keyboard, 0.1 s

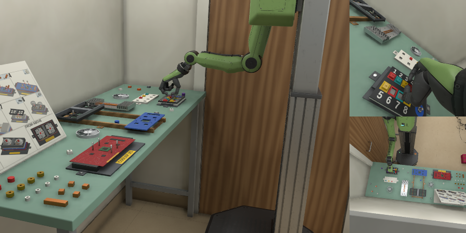R -14 419 1800, 0 100 1, -96 0 28, 6, tips 17 32 106, 18 63 108, 6 44 74, -10 40 66. Base. Camera 454, 1 28 96, 100 -3 0

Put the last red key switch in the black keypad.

> a19 w4 j1 x1
